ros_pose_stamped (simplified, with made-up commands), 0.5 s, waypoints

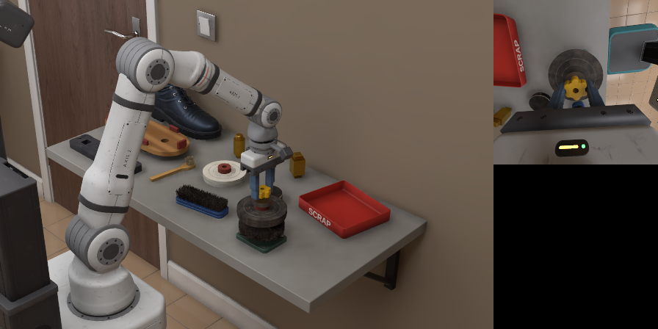R 518 -59 147, 0 0 -100, -100 2 0, 40. Base. Camera -727 -1241 1169, 62 62 -48, 71 -71 1
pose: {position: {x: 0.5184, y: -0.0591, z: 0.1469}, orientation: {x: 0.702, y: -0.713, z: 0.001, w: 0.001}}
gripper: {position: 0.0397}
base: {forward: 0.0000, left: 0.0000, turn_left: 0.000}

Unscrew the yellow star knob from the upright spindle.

pose: {position: {x: 0.5183, y: -0.0591, z: 0.1488}, orientation: {x: 0.968, y: -0.250, z: 0.002, w: 0.001}}
gripper: {position: 0.0298}
